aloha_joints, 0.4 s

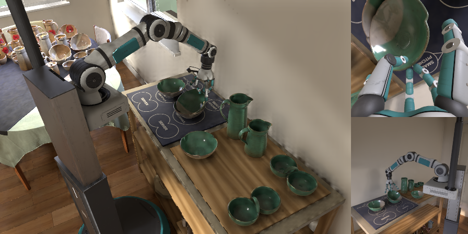R joints 4 67 61 2 60 14, 706 -42 971, -14 4 -99, 93 -33 -15, 18, tips 0 -19 147, 97 -32 141, 11 12 145, -10 13 145, -98 -32 141. Torso joints 871. Base. Camera -354 -1027 1900, 51 60 -61, 73 -68 -6
[0.078, 1.168, 1.071, 0.032, 1.046, 0.246, 0.12, 0.000, -0.019, 0.147, 0.097, -0.032, 0.141, 0.011, 0.012, 0.145, -0.010, 0.013, 0.145, -0.098, -0.032, 0.141, 0.871, 0.000, 0.000, 0.000]

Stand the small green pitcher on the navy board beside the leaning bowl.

[0.076, 1.103, 1.128, 0.033, 1.053, 0.248, 0.20, 0.000, -0.026, 0.147, 0.111, -0.036, 0.130, 0.015, 0.020, 0.147, -0.014, 0.021, 0.147, -0.113, -0.036, 0.129, 0.871, 0.000, 0.000, 0.000]
